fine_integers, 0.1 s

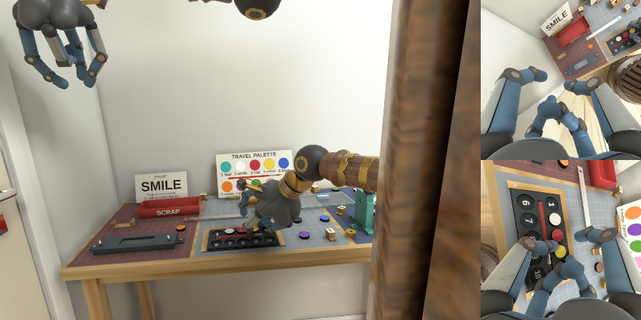R 517 45 27, 56 32 -77, 50 -87 0, 30, tips 0 -22 179, 50 0 179, 0 27 178, 26 0 113. L 541 434 448, 39 0 -92, 0 -100 0, 30, tips 0 22 179, 50 0 179, 0 -27 179, 26 0 114. Camera -128 247 402, 94 -25 -25, -27 -96 -6
51741,4495,2711,-27057,-7227,-9861,2961,0,-2203,17871,4985,2,17894,-1,2718,17843,2588,1,11349,54146,43377,44821,30778,-51,6190,2963,0,2214,17873,4952,0,17936,-13,-2709,17865,2597,0,11364

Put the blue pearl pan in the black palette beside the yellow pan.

51827,4530,2942,-27057,-7230,-9866,3008,0,-2229,17877,4954,2,17886,-1,2755,17819,2589,1,11365,54163,43375,44812,30775,-48,6186,2905,0,2176,17927,4943,0,17942,-13,-2699,17868,2575,0,11375
